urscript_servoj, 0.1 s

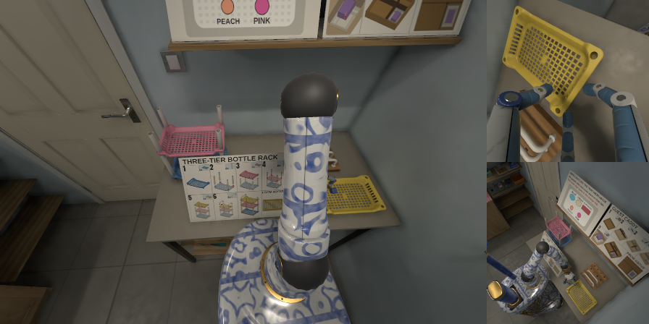R joints 0 33 -26 135 -65 17 -42, 341 -254 88, -6 -50 -86, 9 86 -51, 54, tips 0 -35 146, 30 18 147, -30 17 146. Torso joints 572. Base. Camera 13 140 788, 59 -9 -80, -15 -99 0
servoj([-0.0052, 0.5698, -0.4592, 2.3483, -1.1363, 0.2966, -0.7378])
rq_move(158)
set_thumb([0.000, -0.035, 0.146])
set_index([0.030, 0.018, 0.147])
set_middle([-0.030, 0.017, 0.146])
set_torso([0.572])
set_base([0.000, 0.000, 0.0000])

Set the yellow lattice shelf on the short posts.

servoj([-0.0713, 0.6818, -0.5484, 2.3354, -1.2241, 0.1909, -0.6079])
set_index([0.030, 0.017, 0.147])
set_base([0.000, 0.000, -0.0002])
